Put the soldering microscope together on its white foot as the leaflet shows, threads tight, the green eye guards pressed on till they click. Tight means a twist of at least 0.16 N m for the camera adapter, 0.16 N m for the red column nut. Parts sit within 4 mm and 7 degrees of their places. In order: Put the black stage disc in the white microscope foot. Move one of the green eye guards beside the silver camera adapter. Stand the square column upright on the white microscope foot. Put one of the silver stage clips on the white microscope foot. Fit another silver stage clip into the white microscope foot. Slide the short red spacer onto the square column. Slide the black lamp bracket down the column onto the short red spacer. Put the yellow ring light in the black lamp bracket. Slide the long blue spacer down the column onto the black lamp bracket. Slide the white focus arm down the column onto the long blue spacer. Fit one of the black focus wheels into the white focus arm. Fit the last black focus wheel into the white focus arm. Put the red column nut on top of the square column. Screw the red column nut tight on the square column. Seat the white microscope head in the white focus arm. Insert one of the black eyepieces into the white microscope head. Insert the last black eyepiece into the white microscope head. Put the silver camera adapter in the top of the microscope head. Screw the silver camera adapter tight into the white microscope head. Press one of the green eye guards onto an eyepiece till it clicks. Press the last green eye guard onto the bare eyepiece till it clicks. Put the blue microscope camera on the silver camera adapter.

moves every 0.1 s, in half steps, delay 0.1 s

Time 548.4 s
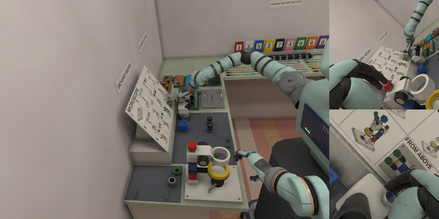C538 R506692502500600500401500512052t513507605i517571605m503572605e599629514 L545640347478588542540547421054t512494605i517427605m503427605e603640256

Rt503538490i500475495m500484497
hold
R502492499
R502466499
R502436496
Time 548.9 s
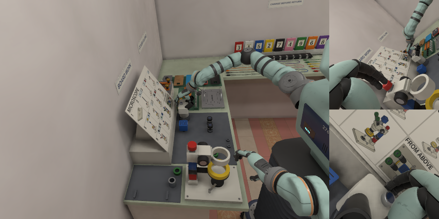C538 R506692502500600500401500512052t513507605i517571605m503571605e599629514 L545640347478588542540547421054t512494605i517427605m503427605e603640256

R507412484
R512398465
R516402441501500502500
R521416422
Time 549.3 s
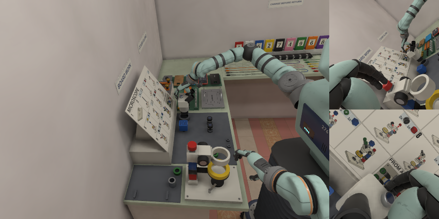C538 R507673495500600500401499512051t513507605i517571605m503571605e602622514 L545640347478588541540547421054t512494605i517427605m503427605e603640256

R523424414
R523426414e488478491
R525426413498500501500
R525424413
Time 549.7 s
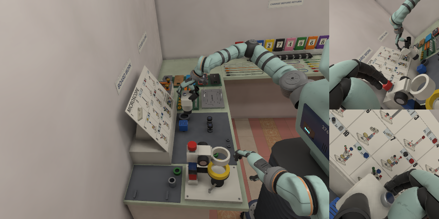C538 R512659477499600500401499512051t513507605i517571605m503571605e600617512 L545640347478588541540547421054t512494605i517427605m503427605e603640256

R524426411501500502500
R524426411
R525430408
R527436405
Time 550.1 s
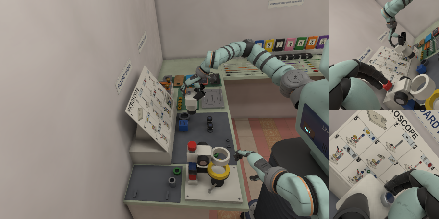C538 R516645458498600501401498513051t513507605i517571605m503571605e592615508 L545640347478588541540547421054t512494605i517427605m503427605e603640256

R528442402
R528448402
R528456399
R529464397499500503500t501539489
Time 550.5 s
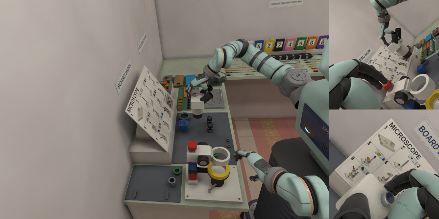C538 R521636440498600501401498513051t513507605i517571605m503571605e583611501 L545640347478588541540547421054t512494605i517427605m503427605e603640256

R529472397
R531478395
R531484395
R531488395
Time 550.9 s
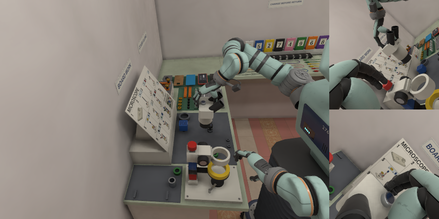C538 R528632414497600501401497513051t512507605i518571605m503571605e570601482 L545640347478588541540547421054t512494605i517427605m503427605e603640256

R531490395
R529492397 L503496501
R528492402501498502500e475480408
R528496414
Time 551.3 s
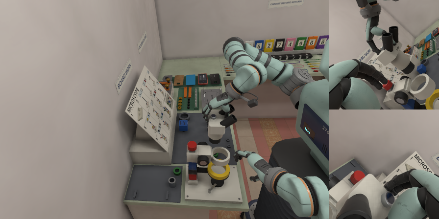C538 R533632393497600502401497513051t512507605i518571605m503571606e565595467 L545640347478588542540547421054t512494605i517427605m503427605e603640256

R518510445498500501500
R510520478
R505514497
hold
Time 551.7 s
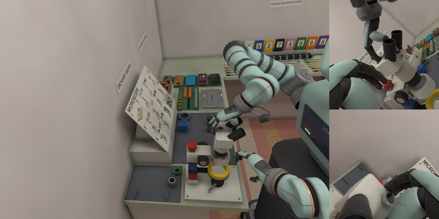C538 R536636382496600502401496513051t512507605i518571605m503571606e562594454 L545640346478588542540547421054t512494605i517427605m503427605e603640256

hold
hold
hold
hold
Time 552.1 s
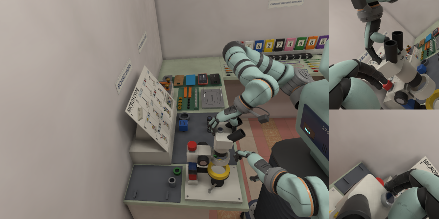C538 R536636382496600501401496513051t512507605i518571605m503571606e562594454 L545640347478588542540547421054t512494605i517427605m503427605e603640256

R503492505
hold
R503492505
Rt504538489m501485496
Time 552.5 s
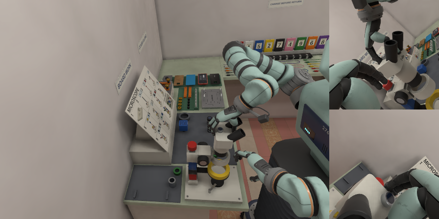C538 R535636383496600501401496513051t512507605i518571605m503571606e562594454 L545640347478588542540547421054t512494605i517427605m503427605e603640256

hold
hold
R504494502
R503498505500498500500
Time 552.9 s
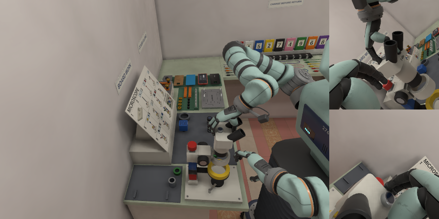C538 R535637383496600501401496513051t513507604i518571605m504571605e562594454 L545640347478588542540547421054t512494605i517427605m503427605e603640256

R503502505
R502502503
R504502502
R504502502
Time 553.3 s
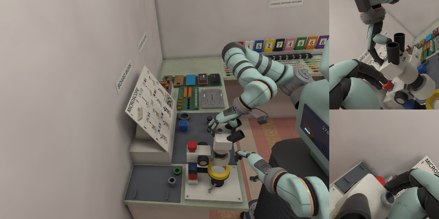C538 R535639383496600501401496512051t513507604i518571605m504571605e561595455 L545640347478588542540547421054t512494605i517427605m503427605e603640256

R504506502
R504508502
R502510503
R502510503
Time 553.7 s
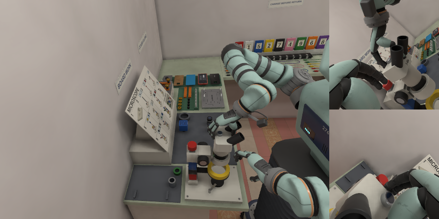C538 R535642383496600501401496512051t513507604i518571605m504571605e560597455 L545640347478588542540547421054t512494605i517427605m503427605e603640256

R504506502
R504500502
R504496502
hold
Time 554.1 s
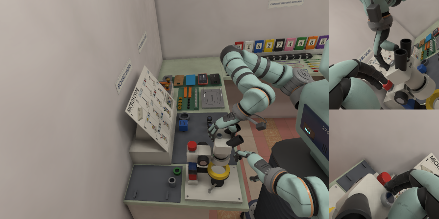C538 R535645383496600502401496512051t513507604i518571605m504571605e560598455 L545640347478588542540547421054t512494605i517427605m503427605e603640256

hold
R502494503
R502496503
R502496503
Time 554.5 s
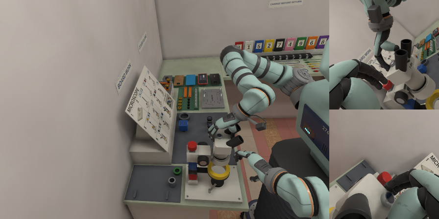C538 R535645383496600501401496512051t513507604i518571605m504571605e559598455 L545640347478588542540547421054t512494605i517427605m503427605e603640256

R504496502
R504498502
R504502502
R504508502
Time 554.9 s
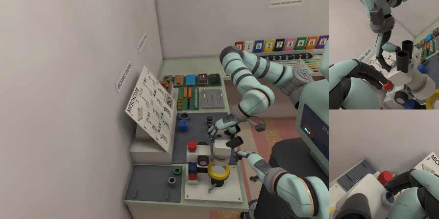C538 R535647383496600501401496512051t513507604i518571605m504571605e559599455 L545640347478588542540547421054t512494605i517427605m503427605e603640256

R502512503e489524502
R502514503e489524502
R503514501e491520501
R503508501e494514501
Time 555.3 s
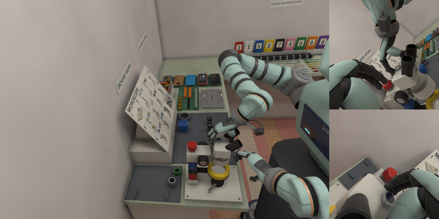C538 R535652383496600501401496512051t513507604i518571605m504571605e557603455 L545640347478588542540547421054t512494605i517427605m503427605e603640256

R504504502e497508502
R504496502e498504501
R504494502e499502503
Re499502503
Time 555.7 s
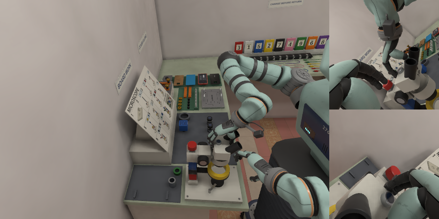C538 R535653383496600501401496512051t513507604i518571605m504571605e557604455 L545640347478588542540547421054t512494605i517427605m503427605e603640256

hold
hold
R504498502
R504504502
